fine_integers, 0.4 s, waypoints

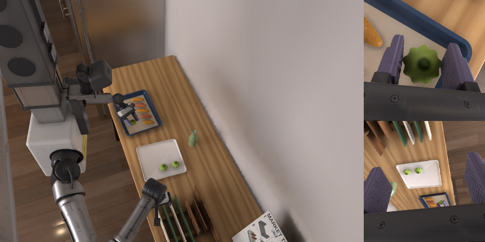R 395 -346 1278, 5 7 -100, -99 -14 -6, 94. L 304 364 929, 49 -61 -62, -78 -62 0, 49. Base. Camera 361 -870 2579, 12 59 -80, 99 -14 5
39487,-34627,127797,-23150,19967,120,9400,30446,36429,92877,22796,-11003,10999,4861,0,0,0

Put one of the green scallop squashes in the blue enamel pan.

39530,-34664,127760,-23155,19971,108,9400,30246,37007,89003,22844,-11006,10988,3863,-5,27,2
